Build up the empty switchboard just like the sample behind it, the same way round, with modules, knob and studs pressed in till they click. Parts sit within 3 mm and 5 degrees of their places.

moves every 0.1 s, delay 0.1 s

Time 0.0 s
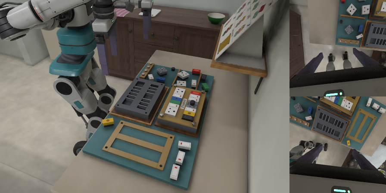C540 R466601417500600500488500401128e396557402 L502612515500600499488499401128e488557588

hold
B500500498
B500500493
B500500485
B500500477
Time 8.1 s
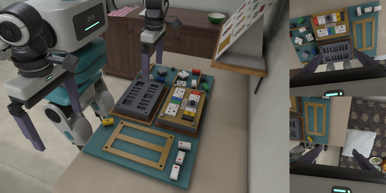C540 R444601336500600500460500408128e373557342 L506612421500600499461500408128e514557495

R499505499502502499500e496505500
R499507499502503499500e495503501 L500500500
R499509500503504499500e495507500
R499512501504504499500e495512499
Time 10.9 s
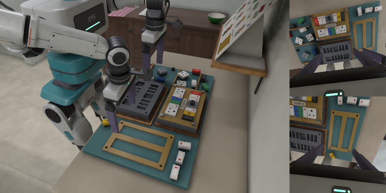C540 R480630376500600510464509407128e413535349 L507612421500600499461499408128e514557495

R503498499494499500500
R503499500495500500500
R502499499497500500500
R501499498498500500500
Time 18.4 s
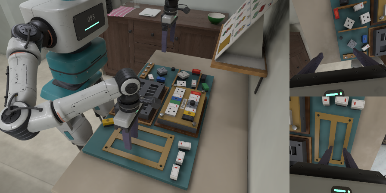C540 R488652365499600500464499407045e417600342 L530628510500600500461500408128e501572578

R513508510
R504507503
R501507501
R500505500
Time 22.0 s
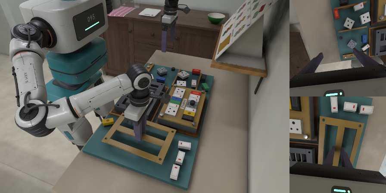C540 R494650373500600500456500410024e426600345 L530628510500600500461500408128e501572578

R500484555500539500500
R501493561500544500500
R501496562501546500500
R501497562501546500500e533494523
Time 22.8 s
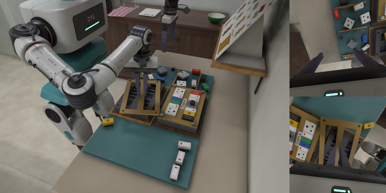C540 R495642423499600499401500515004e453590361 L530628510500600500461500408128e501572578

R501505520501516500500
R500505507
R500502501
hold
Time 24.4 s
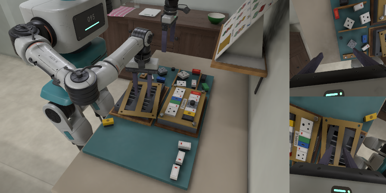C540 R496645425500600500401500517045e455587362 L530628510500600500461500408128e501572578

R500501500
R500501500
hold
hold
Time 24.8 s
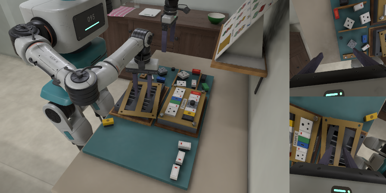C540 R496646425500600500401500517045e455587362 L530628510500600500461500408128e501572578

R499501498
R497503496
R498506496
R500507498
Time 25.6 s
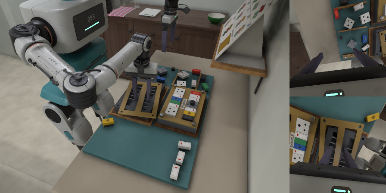C540 R495650424500600500401500517045e454589361 L530628510500600500461500408128e501572578

hold
R500500500500500500460
R500500500500500500460
R500500500500500500460
hold
R500500500500500500461
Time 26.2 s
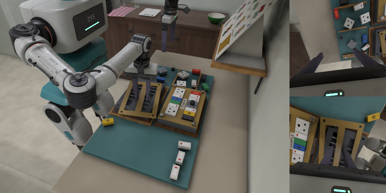C540 R495650424500600500401500517028e454589361 L530628510500600500461500408128e501572578

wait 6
R500498500
R500496500500501500500
R500495503500506500500
R499495506500511500500
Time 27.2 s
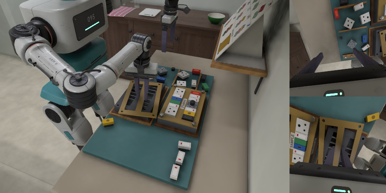C540 R495650424500600500402500517024e454589361 L530628510500600500461500408128e501572578

R499497509500513500500
R499498512500512500500
R499499512500507500500
R499499510
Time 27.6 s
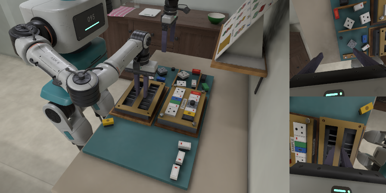C540 R495648427500600500406500535024e456589364 L530628510500600500461500408128e501572578

R499500507
R499500504
hold
R500501500
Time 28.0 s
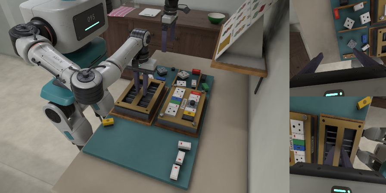C540 R494648431500600500407500537024e457589366 L530628510500600500461500408128e501572578

R500502500
hold
hold
hold
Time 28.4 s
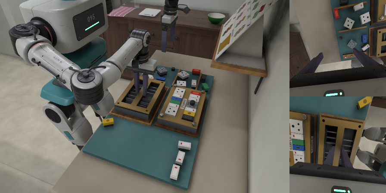C540 R494649431500600500407500536024e457590366 L530628510500600500461500408128e501572578

R499501500500501500500
R498503500
R499503499
R500503499
R500502500
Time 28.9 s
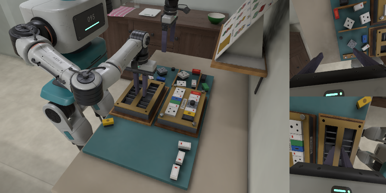C540 R494650431500600500407500537024e457590365 L530628510500600500461500408128e501572578

hold
R500501500
hold
hold
R500501500500500500512
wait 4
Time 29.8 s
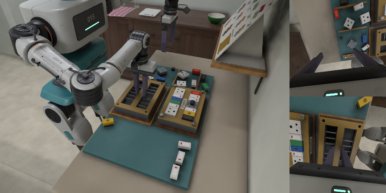C540 R494650431500600500407500537026e457590365 L530628510500600500461500408128e501572578

hold
hold
hold
R498493495
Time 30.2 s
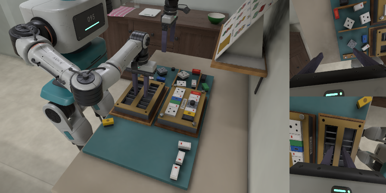C540 R494651431500600500407500537036e457590365 L530628510500600500461500408128e501572578

R496487486500500500514
R490487470
R485491454 L501500499
R482495444 L505503496
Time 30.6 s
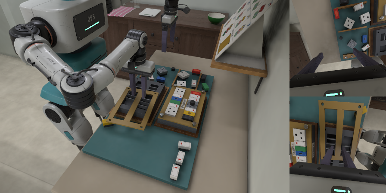C540 R490646421500600500407500537036e452588360 L531628510500600500461500408128e501572578

R481498441 L513507492500499500460
R480499440499500500500 L528515485500497500460
R480498440 L543522476500496500460
R480499439 L551526471500496500460
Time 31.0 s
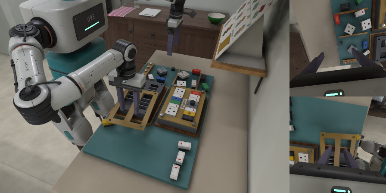C540 R482645395501600500407501537050e431586344 L540633505500600500463500407107e505573573

R480499439 L553528470500496499460e527506455
R480498440 L552527471500496499460e523505455
R480498440 L547524473500496499460
R480499440 L532518482500497498472
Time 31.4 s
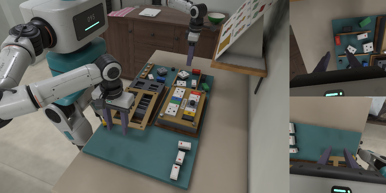C540 R472644368501600500407500537050e407583336 L562645492499600501469500405054e516576553

R481499440 L518512490
R481498443 L508508496
R483498449 L503507499
R489499465 L500505500
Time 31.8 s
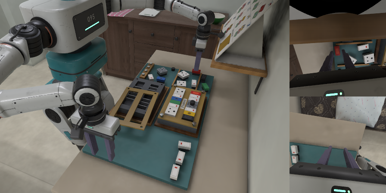C540 R464643342500600501407500537050e390580336 L569650488500600501471501404037e520578543

R494499482 L500504500
R498500493
R500500498
hold
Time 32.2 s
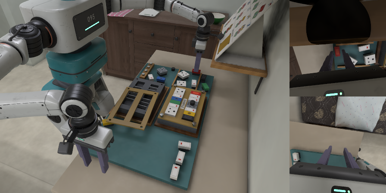C540 R461643334500600500407500537050e386580336 L570651488501600501471501404037e520579544

hold
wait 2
L501504500500501501500
L501508500
L501509500499501500500
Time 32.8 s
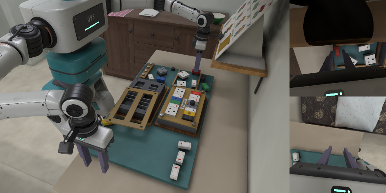C540 R461643334500600500407500537050e386580336 L570652488500600501470501404037e520580543

L501507500
hold
hold
L500500500501500500463
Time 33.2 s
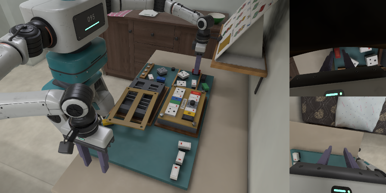C540 R461643334500600500407500537050e386580336 L570655488500600500470500405037e520581543

hold
L500500500500500500500
hold
hold
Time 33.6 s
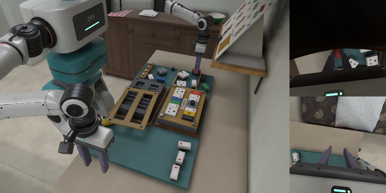C540 R461643334500600500407500537050e386580336 L570655487500600500470500405022e520581543

hold
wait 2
L495492497
L487483492
L473475482500501500500
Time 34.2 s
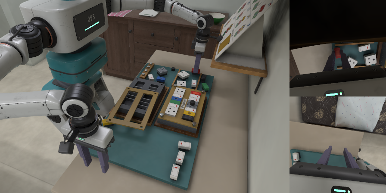C540 R461643334500600500407500537050e386580336 L568653487500600500470500405021e520580543

L459473472500502500500
L451481467500502500500e502490496
L448491465500502501500e503493490
L447496464e504498483
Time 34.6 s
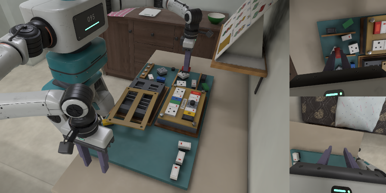C540 R461643334500600500407500537050e386580336 L550643474501600500467501405021e520576544

L446496463500502501500e505499478
L446496463e505499474
L447496465500502501500e504498470
L452496468e503498470
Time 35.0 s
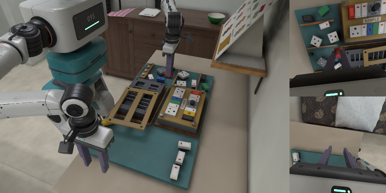C540 R461643334500600500407500537050e386579336 L526642458501600501465501406021e522575534

L459497472499501501500e501498471
L473500482
L488502492500501500500
L497504497
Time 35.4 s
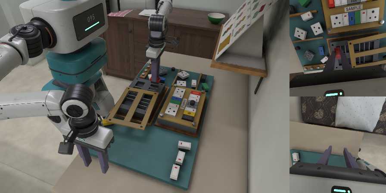C540 R461643334500600500407500537050e386580336 L510641448500600500463500407021e522574522

L499507499
L500506500
hold
hold
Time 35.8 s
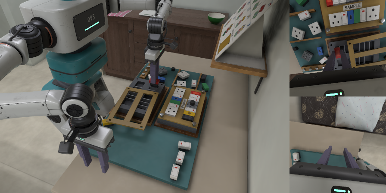C540 R461643334500600500407500537050e386580336 L510643448500600501463501407021e522575521

hold
L501503500
L501506500
L501507500
L501506500
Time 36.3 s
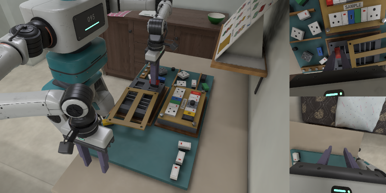C540 R461643334500600500407500537050e386580336 L510645448500600501463501407021e522576521

hold
hold
L500501501500500500500
hold
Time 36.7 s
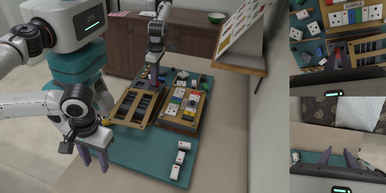C540 R461643334500600500407500537050e386580336 L510646448500600500463500407021e522577521

hold
L500504500
L501508500
L501512500
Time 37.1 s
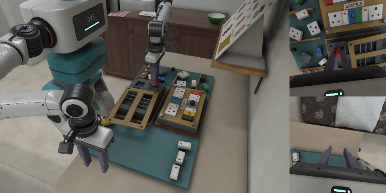C540 R461643334500600500407500537050e386580336 L510647448500600500463500407021e522577522

L501514500
L501516500
L501518500
L500516500
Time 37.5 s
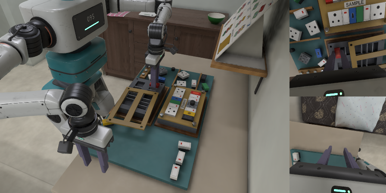C540 R461643334501600500407500537050e386580336 L510649448500600500463500407021e522579521

hold
hold
L500508500
L500502500500500500510
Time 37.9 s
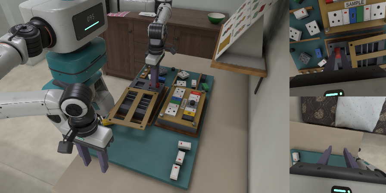C540 R461643334501600500407500537050e386580336 L510649448500600500463500407021e522579521

L500500500500500500509
hold
L500500499
hold
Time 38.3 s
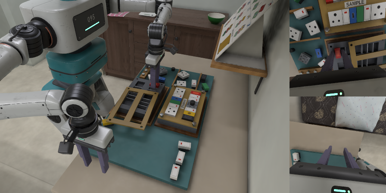C540 R461643334500600500407500537050e386580336 L510649448500600500463500407031e522579522

hold
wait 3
L501493501
L504486503500498500529
L514488511500490500500
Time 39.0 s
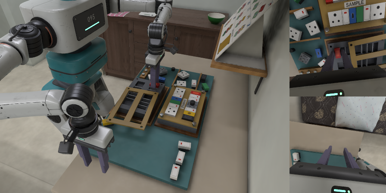C540 R461643334500600500407500537050e386580336 L510648448500600500463500407030e522578522

L526495521500481500500e500494523
L539500530500472500500
L547503537500467500500
L550504540500465500500
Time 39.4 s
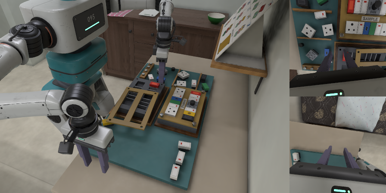C540 R461643334500600500407500537050e386580336 L522644456500600500490500401058e522576531

L550504539500464500500
L546504536500467500500e495500521
L539504531501472499500e496497515
L525504520501482499500
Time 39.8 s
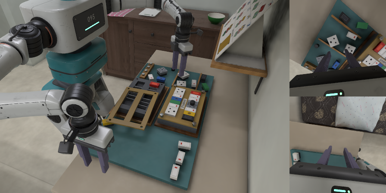C540 R461643334500600500407500537050e386580336 L543646473499600500542500409059e520577544

L511506509500492499500
L504509503
L501511501
L500509500500500500500
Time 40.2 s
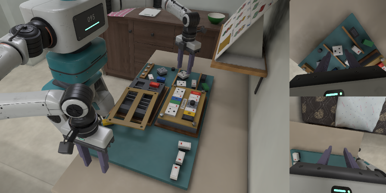C540 R461643334500600500407500537050e386580336 L551649479500600500557500418059e519578547

L499505499
hold
hold
hold
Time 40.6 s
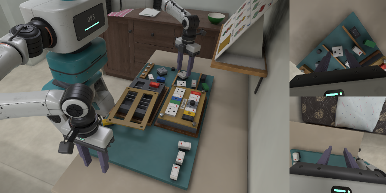C540 R461643334500600500407500537050e386580336 L551652479500600500558500418059e519579547

L501504500500501500500
L501508500500502500500
L501509500
L500507500
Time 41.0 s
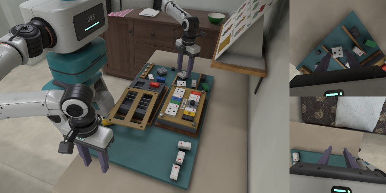C540 R461643334500600500407500537050e386580336 L551654479500600500556500417059e519580547

L500504500
hold
hold
L500500500500500500460
L500500500500500500460
L500500500500500500460
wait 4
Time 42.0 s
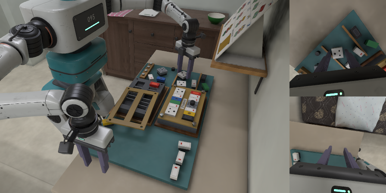C540 R461643334500600500407500537050e386580336 L551655479500600500556500417059e519581546

hold
L500500500500500500460
L500500500500500500490
L500500500500500500490
L500500500500500500490
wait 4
L500492500
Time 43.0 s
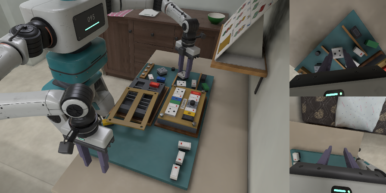C540 R461643334500600500407500537050e386580336 L551655479500600500556500417044e519581546

L499482499500501500500
L493472497500508500500
L486468494500517500500
L477476489501529500500
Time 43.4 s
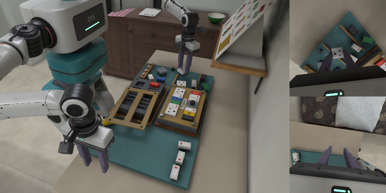C540 R461643334500600500407500537050e386580336 L549646478500600500548499412044e519578547

L470489485501538501500e501494495
L466495483500543501500e502495493
L464496483500544501500e502496493
L464496484500544501500
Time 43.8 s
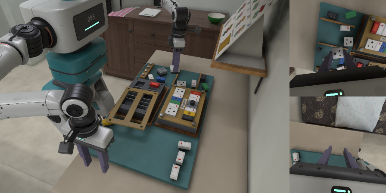C540 R461643334500600500407500537050e386580336 L535641471500600500491500400044e519575545

L465496484500544501500
L465496483500544500500
L465496483500544500500
L465496483500544501500e503496480
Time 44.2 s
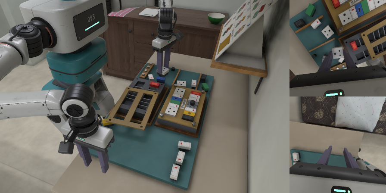C540 R461643334500600500407500537050e386580336 L519639464501600500430501429044e521574540

Re500496499 L465496483500545501500
L465496483500545501500
L465496483500543501500
L467497484500541501500
